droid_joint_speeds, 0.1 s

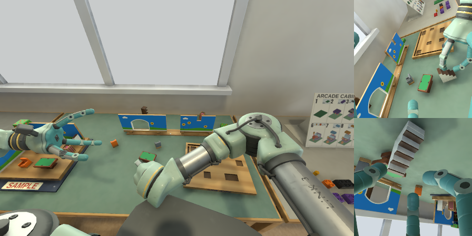R joints 89 -14 -107 118 66 -89 45, 318 234 91, 40 49 -77, -63 76 16, 46, tips 0 -47 147, 20 12 146, -20 12 146. L joints 54 118 -83 118 -8 67 134, 292 386 274, 52 -84 -17, -85 -53 3, 142, tips 0 82 147, 71 -41 147, -71 -41 147. Torso joints 300. Base. Camera 105 30 586, 74 24 -63, 31 -95 0

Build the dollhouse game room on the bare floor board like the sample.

[-0.23, 0.02, -0.17, -0.24, -0.29, 0.20, -0.18, 0.67, 0.000, 0.000, 0.000, 0.000, 0.000, 0.000, 0.000, 0.000, 0.000, 0.00, 0.00, 0.00, 0.00, 0.00, 0.00, 0.00, 0.00, 0.000, 0.000, 0.000, 0.000, 0.000, 0.000, 0.000, 0.000, 0.000, 0.000, 0.000, 0.000, 0.00]
